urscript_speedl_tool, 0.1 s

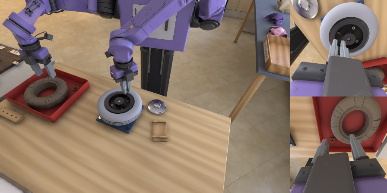R -429 466 563, 0 100 0, -98 0 21, 56. L -72 484 490, 0 100 0, -83 0 -56, 8. Base. Camera 637, 1 73 68, 100 -2 0

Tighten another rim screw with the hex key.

speedl(in_tool([0.000, 0.000, 0.000, 0.00, 0.00, 0.00]), a=5) # right
rq_move(102) # right
speedl(in_tool([-0.001, 0.000, 0.029, 0.00, 0.00, 0.00]), a=5) # left
rq_move(255) # left
set_base([0.000, 0.000, 0.00])
